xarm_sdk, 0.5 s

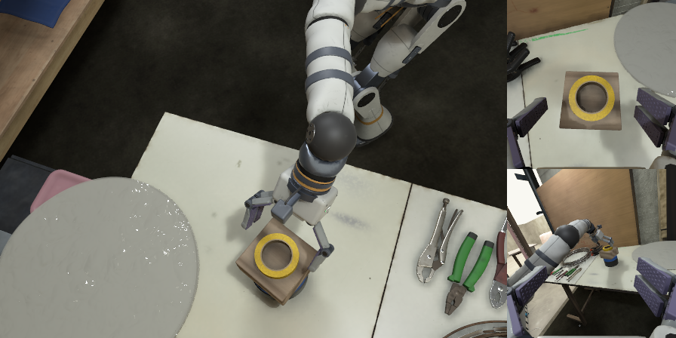R 325 27 340, 30 95 -7, 90 -31 -30, 120. L 576 563 180, 51 26 -82, 46 -89 0, 120. Camera 630 749 921, -9 -41 -91, -91 41 -10
right.set_servo_cartesian([325.0, 27.3, 339.7, -103.0, -72.0, -5.2])
right.set_gripper_position(850)
left.set_servo_cartesian([576.0, 562.6, 179.5, 179.9, -34.7, 27.5])
left.set_gripper_position(850)

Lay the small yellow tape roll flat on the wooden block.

right.set_servo_cartesian([325.0, 27.2, 339.7, -103.0, -72.0, -5.2])
left.set_servo_cartesian([502.6, 513.5, 225.5, 180.0, -34.6, 27.4])
